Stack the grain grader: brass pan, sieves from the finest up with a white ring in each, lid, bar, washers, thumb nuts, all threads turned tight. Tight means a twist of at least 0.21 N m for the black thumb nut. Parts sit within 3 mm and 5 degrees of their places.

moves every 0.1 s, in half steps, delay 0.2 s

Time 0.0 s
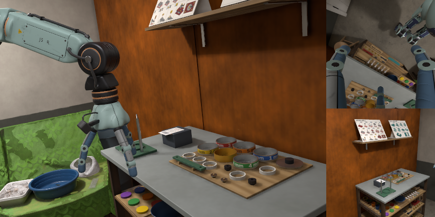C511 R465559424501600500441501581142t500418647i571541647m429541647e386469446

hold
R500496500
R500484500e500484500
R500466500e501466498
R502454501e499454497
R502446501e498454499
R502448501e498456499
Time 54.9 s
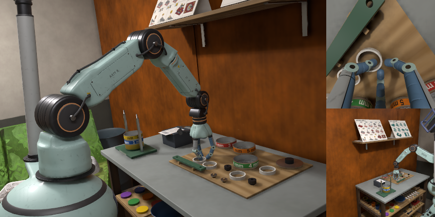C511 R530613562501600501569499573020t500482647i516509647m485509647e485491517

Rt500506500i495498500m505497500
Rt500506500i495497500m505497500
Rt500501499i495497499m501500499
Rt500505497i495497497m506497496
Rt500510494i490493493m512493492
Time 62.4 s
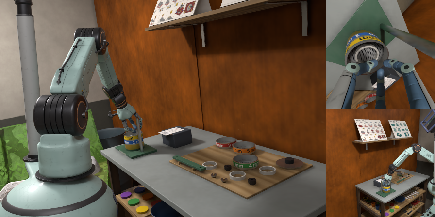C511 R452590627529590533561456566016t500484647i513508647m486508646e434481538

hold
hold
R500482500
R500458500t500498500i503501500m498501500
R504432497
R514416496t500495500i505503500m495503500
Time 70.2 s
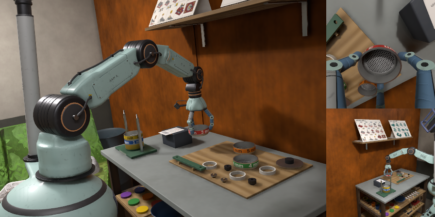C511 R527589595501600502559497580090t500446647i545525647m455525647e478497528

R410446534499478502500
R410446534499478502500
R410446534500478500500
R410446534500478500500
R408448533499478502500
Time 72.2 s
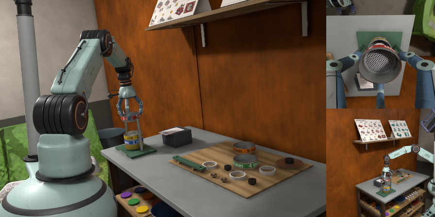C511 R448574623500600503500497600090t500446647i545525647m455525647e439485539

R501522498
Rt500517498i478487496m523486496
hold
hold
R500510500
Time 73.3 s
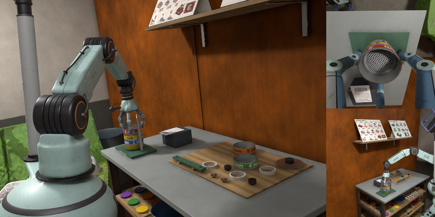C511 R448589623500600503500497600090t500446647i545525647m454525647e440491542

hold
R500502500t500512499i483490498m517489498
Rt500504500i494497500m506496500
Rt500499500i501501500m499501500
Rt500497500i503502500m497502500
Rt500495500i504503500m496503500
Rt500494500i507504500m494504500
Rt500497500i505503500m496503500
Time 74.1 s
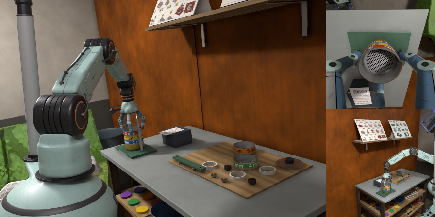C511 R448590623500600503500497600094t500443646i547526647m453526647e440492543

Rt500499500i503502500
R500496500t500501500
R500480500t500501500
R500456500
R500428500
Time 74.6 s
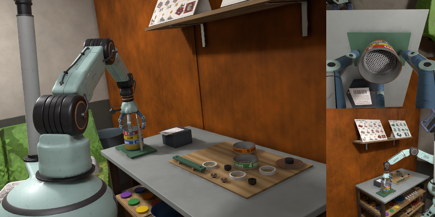C511 R448590623500600503500497600105t500439646i552530647m448530647e440491543

R500408500t500506500i495498500m505497500
R504400497t500512500i490495500m510494500
R509404491498502499500i490494500m511494500
R522430480497506501500t500508500i490494500m511494500
R534462473499508502500t500504500i490494500m511494500
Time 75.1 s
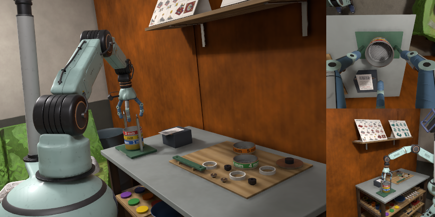C511 R448573623500600503500497600100t500442647i550529647m450529647e439483538

R535486471500508500500t500503500i490494500m511494500
R533498470500508500500t500511500i489494500m511494500
R546508459498510499500t500512500i489494500m511494500
R562518447498514499500t500512500i489494500m511494500
R572526437500518500500t500512500i489494500m511494500
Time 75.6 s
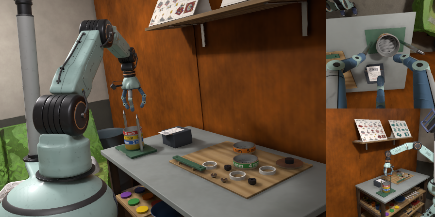C511 R455560617500600503506497600068t500454647i535520647m466519647e443475531

R578534431500518500500t500512500i489494500m510494500
R578538431499518502500t500512500i495497500m505497500
R575538432497520501500t500505500i495497500m504498500
R576538430498520499500t500505500
R578538431498518499500t500502499i496498498m504498498
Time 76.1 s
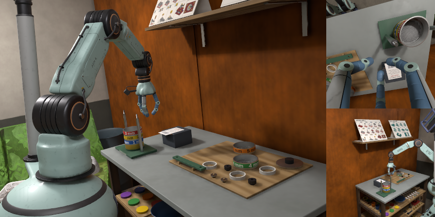C511 R473567601500600503520497598032t500473647i520512647m481511647e452469523

R578538431500518500500t500507498i491495496m509495496
R578538431500520500500t500502500i497498499m503498499
R577538433498520499500t500504499i494497498m505497498
R577538433498518499500t500499501i505502502m495503502
R577538433498518499500
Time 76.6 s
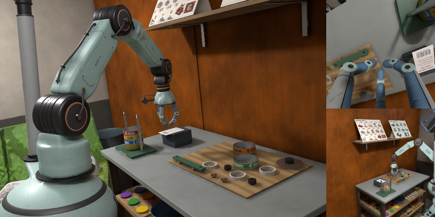C511 R497578581499600502540498592014t500482645i512507645m488507644e462468516

R577536433499518497500i505503502
R575538432498520499500
R575538432498520499500
R578538431500518500500
R577538433501518498500
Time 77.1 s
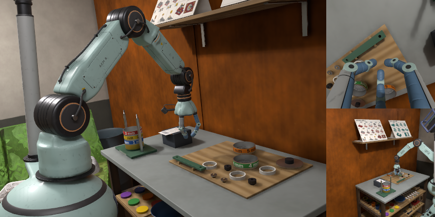C511 R518589563500600501555499583021t500481646i516509646m484509646e474472511

R565544442499516497500
R552550451498514499500
R531550474
R512540491
R500522500
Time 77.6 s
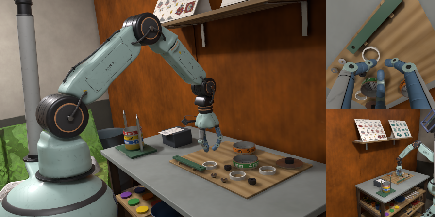C511 R535599547500600501567499574022t500481646i516510647m484510646e486480506

hold
hold
R500500500
R500504500
R500516500500502500500
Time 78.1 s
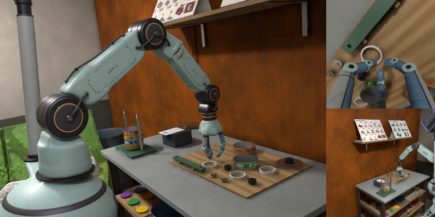C511 R538606545500600501568499573022t500481646i516510647m484510646e488483507

R500530500
R502532501
R502526501
R500516500
hold
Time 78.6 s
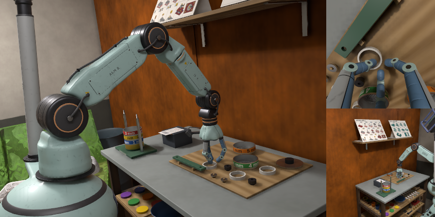C511 R538612545500600501569499573022t500481646i516510647m484510646e490487508

hold
Rt500504500i496497500m504498500
hold
Rt500505500i496497500m504498500
Rt500505500i495497500m504497500
Rt500504500i495498500m504497500
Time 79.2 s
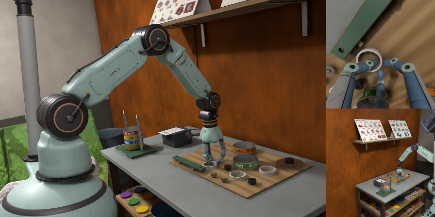C511 R538613545500600501569499573017t500484646i514508647m486508647e491488509

Rt500505500i495498500m504497500
Rt500505500i495497500m504497500
Rt500499500i495497500m501500500
Rt500503498i495497497m505497497
Rt500508495i490493492m510494493
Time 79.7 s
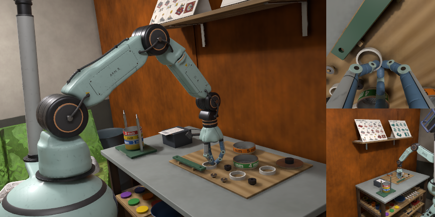C511 R538613545500600501569499573006t500489647i509506647m490506647e491488509

Rt500514493i486491489m515491490
Rt500514493
Rt500513493m512492492
Ri487491490
Ri487490490
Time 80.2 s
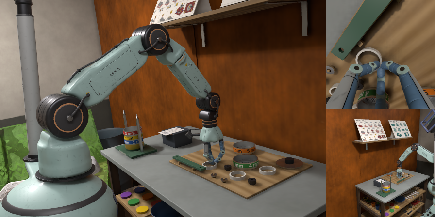C511 R538613545500600501569499573000t500491646i506504646m494505645e491488509

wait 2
R500480500
R496460503501500498500
R480442519502500497500
R462438536504500497500
R447438550505500496500i488489491m511491493
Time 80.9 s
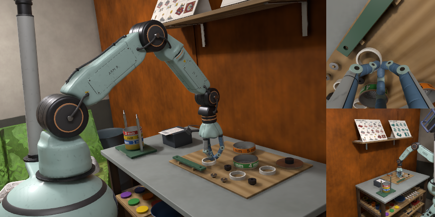C511 R538608546501600501569498572000t500491646i506504646m494505645e489485508

R437446559506500494500
R433448563508500493500
R432450565508500493500
R433448566508500493500
R434450564507500495500
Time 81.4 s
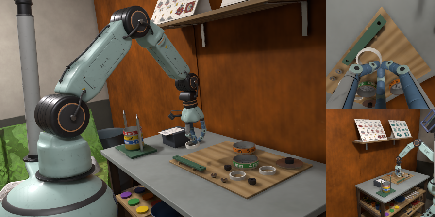C511 R522592561507599507569490572000t500491646i506504646m494504645e476472509

R433450563507498495500
R435450562508498493500
R434448564508500493500m510490493
R432450565508500493500
R433450566508500493500
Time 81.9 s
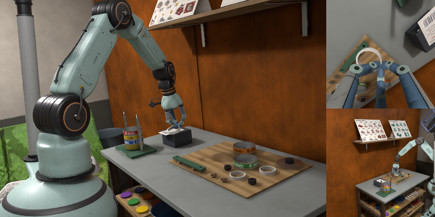C511 R505579576513598514567481572000t500491646i506504646m494504645e462464510

R433448566508500493500
R434450564507500495500
R433450563507498495500
R434452564508498493500
R433456566508500493500i488488491m509490493
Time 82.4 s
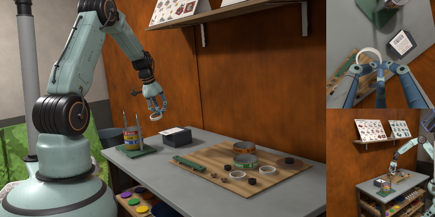C511 R485564596519596521566471570000t500491646i506504646m494504645e450459512

R430466568507500492500
R431476567507500492500
R442488555507500495500
R455494544506500497500
R467500534504498497500
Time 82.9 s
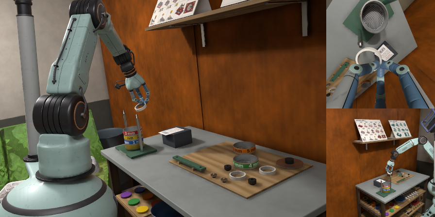C511 R466554613526593528563462568000t500490646i506503646m493503645e441460517

R469506531504498497500
R462520536505500496500
R456538542505500496500
R465560533504500497500t500514492i489488491
R479576520504500497500
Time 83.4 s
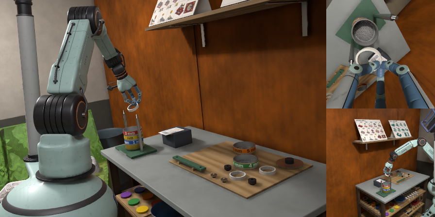C511 R457556622528591531562458566000t500490646i506503646m493503645e436465523

R491582509
R497578501
R501562498m508491494
R500544500
R500524500
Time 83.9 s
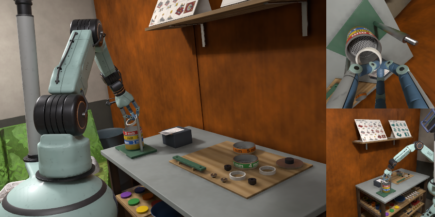C511 R452577627530590533561456566000t500490646i506503646m493503645e434474532

R500506500
hold
hold
R500510500
R500524500
R500532500
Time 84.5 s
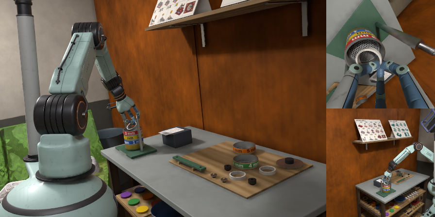C511 R452581627530590533561456566000t500490646i506503646m493503645e434477534

R500530500
R500524500t500515491i490488491m507491494
R498518499
R500512500
R500504500
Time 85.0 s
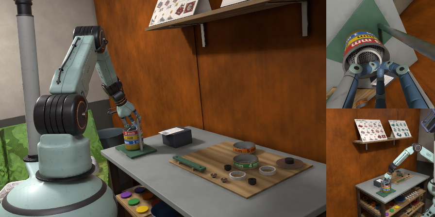C511 R452588627530590533561456566000t500490646i506503646m493504645e434480537

hold
hold
Rt500507496i495493496m504495497
Rt500499500i499500500m501500500
Rt500498500i502501500m498501500
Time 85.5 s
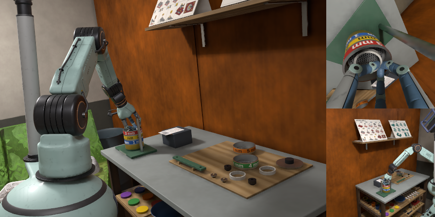C511 R452589627530590533561456566000t500491646i506504646m493504646e434481537

Rt500496500i504502500m496502500
hold
hold
Ri504502500m498501500
Rm498501500
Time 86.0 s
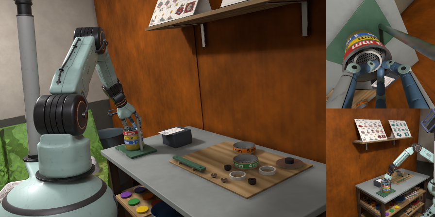C511 R452589627530590533561456566008t500487646i509506646m490506646e434481537

R500492500t500499501m498501501
R500476500
R500466500
R500466500
R499476502i501500500
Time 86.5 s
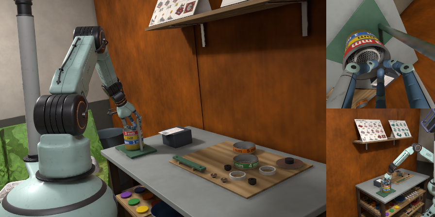C511 R452588627530590533561456566013t500485646i512507646m488507646e434480537

R500490500
R500498500
hold
hold
R500480500
R500456500t500497500i502501500m497501500
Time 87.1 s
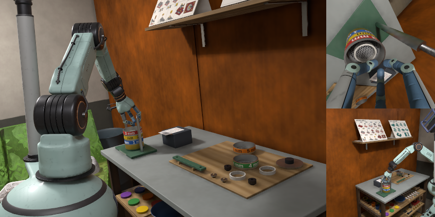C511 R452582627530590533561456566015t500485647i513508646m487508647e434477535

R505428496499498502500
R513418489t500495500i505503500m495503500
R537434470495494502500t500496500
R562462450490490501500t500495500i505503500m495503500
R580482435490488501500t500496500i504503500
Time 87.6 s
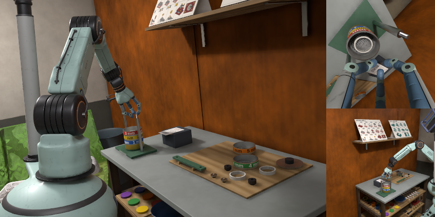C511 R453568626529590533561456566020t500482647i515509646m484509647e434471529

R585496431490486501500t500495500i504503500m495503500
R586508429487486502500t500495500i505503500m495503500
R585516431487486502500t500495500m495503500
R584522432489486503500t500494500i505503500m495503500
R585524431489486503500t500495500i505503500m496503500
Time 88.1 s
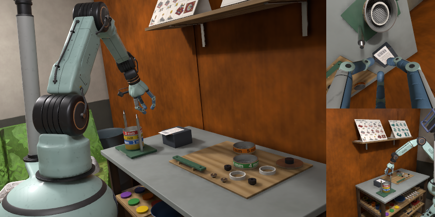C511 R473564609524593528553464577035t500474647i522513646m478513647e444462518

R585526431489486503500t500494500i506503500m495503500
R584526432489484503500t500495500m495503500
R582526431489484503500t500494500i505503500m494503500
R582528431490486501500t500495500i504503500
R582528431490486501500t500494500i506503500m495503500
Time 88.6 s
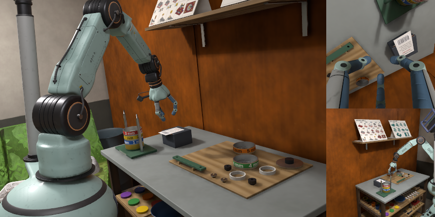C511 R496570591518596522542473586051t500466647i529517646m471517647e455462512

R582526431489486503500i505503500m496503500
R584526432491484504500t500494500i506503500m494503500
R584526432491484504500m495503500
R582526431491486504500t500494500i506503500m494503500
R582526431491486504500t500495500
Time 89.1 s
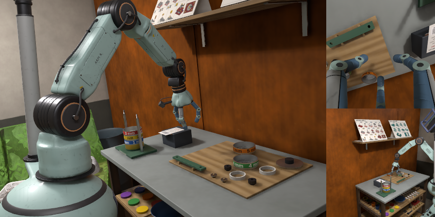C511 R519578572513598515530482594067t500458647i536521646m465521647e468465508

R584528432491484504500t500493500i506504500m494503500
R584528432491484504500
R584528432491486504500t500494500i506504500m494504500
R582526431492486502500t500495500m495503500
R582526431494484503500t500494500i506503500m494504500
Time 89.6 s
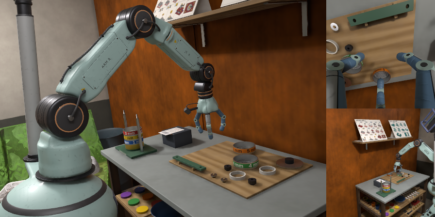C511 R542585554507599508517491598084t500450647i543525646m457525647e482474504

R581528433493484505500t500495500i505503500m495503500
R572536442493488505500t500494500i505503500m495503500
R558544454494490503500i504502500
R533544475
R509538491
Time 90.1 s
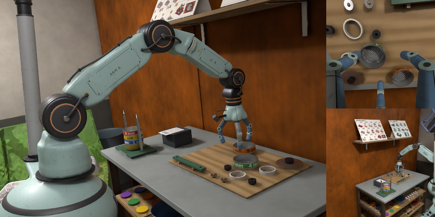C511 R564593536501600502503498600101t500442647i550529647m450529647e497488499

R501522498
hold
R500500500
hold
R499504502
R499520502
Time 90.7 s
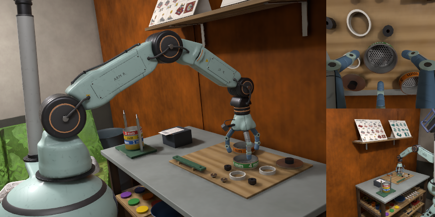C511 R568601533501600500501500600105t500439647i553530647m448530647e501495499

R500538500
R500542500
R500536500
R500520500
hold
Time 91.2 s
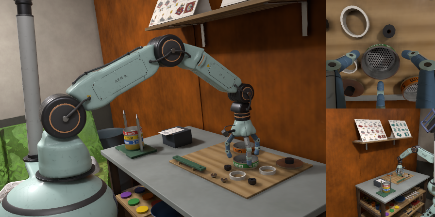C511 R568608533501600500501500600105t500439647i553530647m448530647e502499499

hold
Rt500507500i495497500m504497500
Ri491495500m509495500
Ri495498500
Rt500501500i495498500m504498500
Ri495497500m504497500
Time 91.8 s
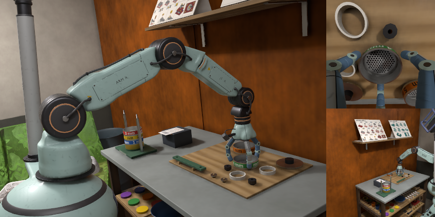C511 R568610533501600500501500600097t500444647i549528647m451528647e503500500

Rt500510499i483490498m516491498
Rt500520498i473484495m527485495
Rt500523497i471483493m529484493
hold
Rt500520497i473485494m527485494
Rt500519498i474486495m525486495
Rt500517498i475486495m524487495
Ri476487496m523487496
R500496500i477487496m522488496
R499478502t500516499
R495458504
R477444517i478487496
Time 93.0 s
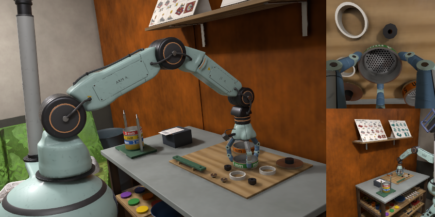C511 R568610533501600500501500600089t500446647i545525646m455525647e503500500

R456436533
R435440551
R424454558
R419460562
R419460562
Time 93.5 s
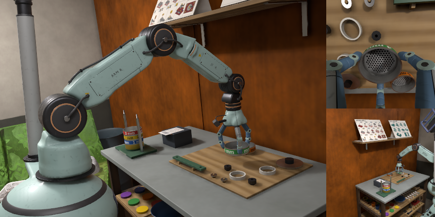C511 R559596539501600501501499600090t500446647i545525646m455525647e495488501

R419460562
R419460562
R419460562
R418460564
R421460563
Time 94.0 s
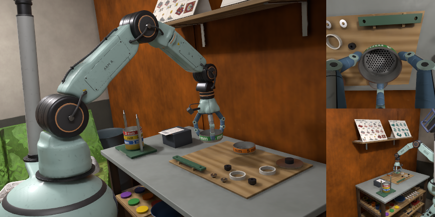C511 R537585556501600500501500600090t500446647i545525646m455525647e482476507

R419460562
R420460561m521487496
R422460562
R421460563
R418462564
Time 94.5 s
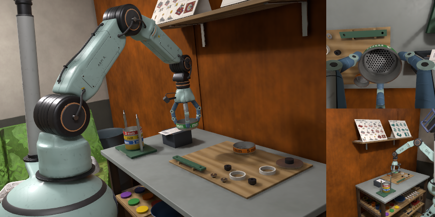C511 R514574573501600500501500600090t500446647i545525646m455525647e469469512

R420462561500498500500
R419460562
R421462563
R421466563501500503500
R418474564
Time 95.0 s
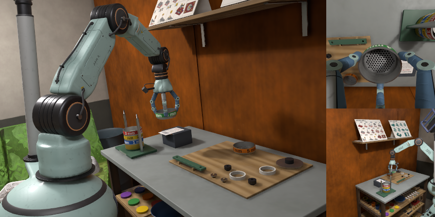C511 R492564590501600500500500600090t500445647i545525646m455525647e458467517

R415484565
R412494567
R414500567
R414502567
R417506566
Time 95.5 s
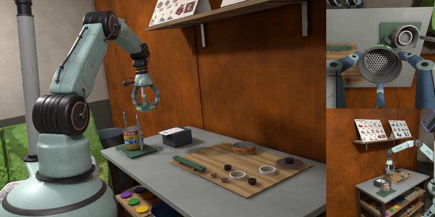C511 R469558607500600500500500600090t500445647i545525646m455525647e448471526

R431526553
R448552540
R472572521
R493578505
R501564498i478486496
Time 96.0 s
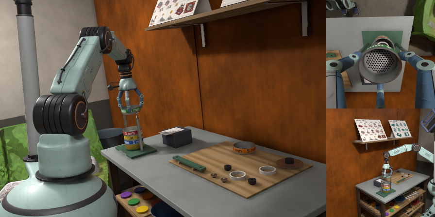C511 R449564622500600500500500600090t500445647i545525646m455525647e439483538

R501544498
R500522500
hold
hold
R501498498500498500500
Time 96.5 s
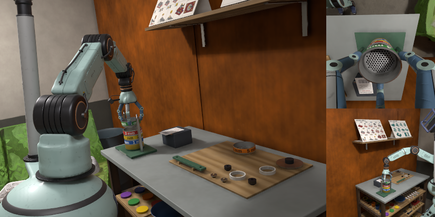C511 R448578623500600501500499600090t500445647i545525646m455525647e439488541

hold
hold
R500510500
R500520500
R502522501
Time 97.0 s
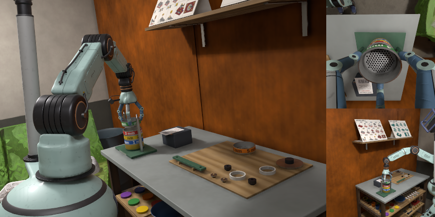C511 R448578623500600501500499600090t500445647i545525646m455525647e439488541

R502518501
R500516500
R499514497
hold
R500502500
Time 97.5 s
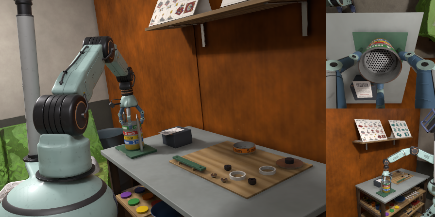C511 R448583623500600501500499600090t500445647i545525646m455525647e440490542

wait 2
Rt500513499i484489498m516490498
Rt500504500i494496500m505497500
Rt500499500i501501500m499501500
Rt500497500i503502500m497502500
Rt500495500i504503500m496502500
Rt500494500i506504500m494504500
Rt500497500i504504500
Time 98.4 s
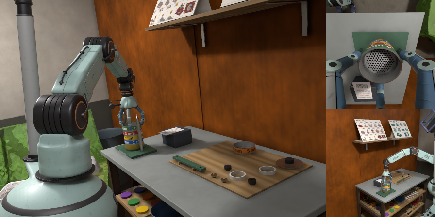C511 R448584623500600501500499600095t500443647i548526647m452526647e440490542

Rt500500499m497503500
Rt500501500
Rt500501500
R500496500
R500480500
R500456500
